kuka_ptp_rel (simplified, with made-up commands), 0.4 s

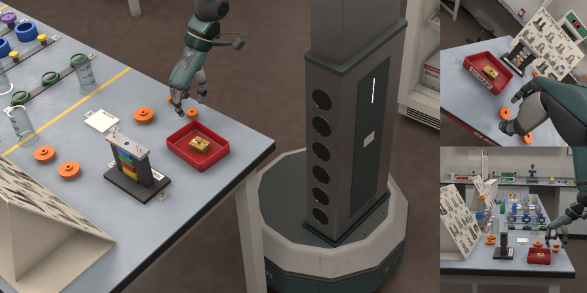R joints -89 85 106 -48 0, 50 426 896, 0 0 -100, 1 100 0, 28, tips 15 17 125, 15 76 125, 6 44 74. Torso joints 980. Base. Camera -862 1088 1826, 56 -45 -69, -70 -71 -10

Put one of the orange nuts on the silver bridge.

PTP_REL {A1 0.02, A2 1.58, A3 -1.65, A4 0.07, A5 -0.02}
GRIP(23.3)
SET_thumb({thumb_x -0.1, thumb_y 3.8, thumb_z -0.6})
SET_index({index_x 0.0, index_y -2.2, index_z -0.5})
SET_middle({middle_x -1.1, middle_y 0.0, middle_z -0.1})
